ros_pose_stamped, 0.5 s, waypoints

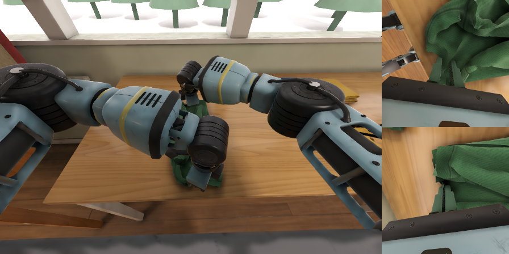R 712 -9 20, 42 0 -91, -88 -24 -41, 3. L 354 -40 14, 1 0 -100, 89 -46 1, 17. Base. Head -1 50. Camera 217 -2 421, 65 -2 -76, -2 -100 0
right_pose: {position: {x: 0.7118, y: -0.0091, z: 0.0195}, orientation: {x: -0.769, y: 0.602, z: -0.172, w: 0.133}}
right_gripper: {position: 0.0028}
left_pose: {position: {x: 0.3540, y: -0.0398, z: 0.0143}, orientation: {x: 0.855, y: 0.519, z: 0.002, w: 0.003}}
left_gripper: {position: 0.0171}
base: {forward: 0.0000, left: 0.0000, turn_left: 0.000}
head: {pan: -0.024, tilt: 0.866}

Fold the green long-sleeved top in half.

right_pose: {position: {x: 0.7122, y: -0.0092, z: 0.0197}, orientation: {x: -0.771, y: 0.601, z: -0.166, w: 0.129}}
right_gripper: {position: 0.0031}
left_pose: {position: {x: 0.3627, y: -0.0443, z: 0.0114}, orientation: {x: 0.855, y: 0.518, z: 0.000, w: 0.000}}
left_gripper: {position: 0.0018}
base: {forward: 0.0000, left: -0.0002, turn_left: 0.000}
